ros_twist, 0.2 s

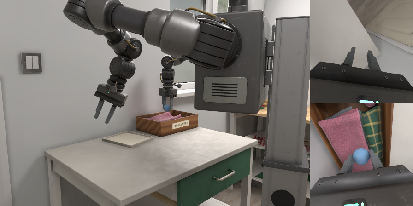R 542 -546 136, 1 0 -100, -95 33 -1, 47. L 520 113 201, 38 13 -91, 87 30 40, 36. Base. Camera -108 894 410, 45 -88 -15, -89 -46 0

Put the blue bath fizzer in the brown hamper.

right_twist: {linear: {x: -0.081, y: -0.202, z: -0.006}, angular: {x: 0.01, y: 0.03, z: 0.00}}
right_gripper: {position: 0.044}
left_twist: {linear: {x: 0.000, y: 0.000, z: 0.000}, angular: {x: 0.00, y: 0.00, z: 0.00}}
left_gripper: {position: 0.036}
cmd_vel: {linear: {x: 0.000, y: 0.000}, angular: {z: 0.00}}
